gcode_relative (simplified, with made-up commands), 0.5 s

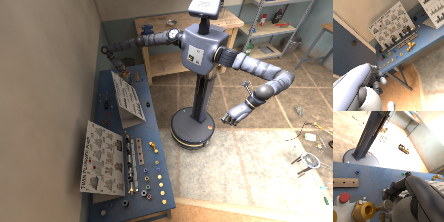R 396 -603 963, 0 1 -100, -29 96 0, 22, tips 15 27 125, 24 63 126, 6 66 125, -10 40 66, -21 39 60. L 419 460 1154, 0 0 -100, -88 48 0, 23, tips 17 -21 106, 16 -73 108, 6 -44 74, -10 -40 66, -21 -39 60. Base. Camera 998 563 1860, -45 -45 -77, -68 73 -4

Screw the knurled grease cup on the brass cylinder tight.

T1 G91 G1 X0.0 Y0.0 Z0.0 A0.0 B0.0 C0.0 S3.9
T1 M100 (thumb) 0.7 11.8 -3.4
T1 M100 (index) -1.0 -5.5 -2.1
T1 M100 (middle) 0.2 -6.2 -1.7
T1 M100 (ring) 0.0 0.0 -4.4
T1 M100 (little) 0.8 1.0 -5.5
T2 G91 G1 X0.0 Y0.0 Z0.0 A0.0 B0.0 C0.0 S22.9
